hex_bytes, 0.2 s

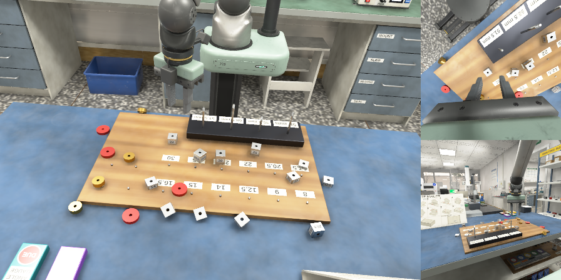R -57 445 654, 0 100 0, 83 0 -56, 38. Base. Camera 579, 3 65 76, 100 -5 0

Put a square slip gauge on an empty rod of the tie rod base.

754A108F880A7E88D2A79800800800
